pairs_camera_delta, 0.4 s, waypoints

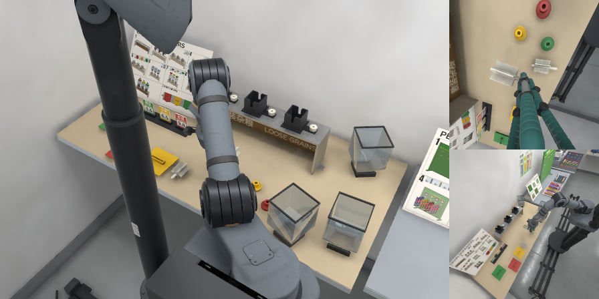R -8 41 1439, 17 55 82, 40 72 -57, 11. Base. Camera 1164, -1 -72 -69

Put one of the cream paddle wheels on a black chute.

position x=+132 y=-97 z=-30 rotation rx=-0.4 ry=-1.3 rz=-1.3 grip=-11 | base forward=+0 left=+0 turn_left=+0.0
